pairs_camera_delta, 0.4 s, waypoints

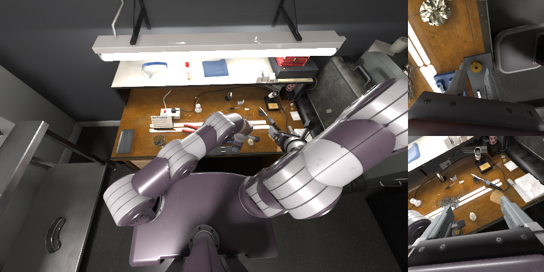R 353 -16 680, 15 -39 91, 96 26 -4, 94. L 192 66 914, -1 48 88, -35 82 -45, 36. Base. Camera 869, 0 -48 -88

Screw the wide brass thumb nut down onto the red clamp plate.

R: position x=-1 y=+1 z=-1 | L: position x=-4 y=+15 z=+22 rotation rx=+0.0 ry=+0.2 rz=+0.4 grip=+1 | base forward=+0 left=+0 turn_left=+0.0
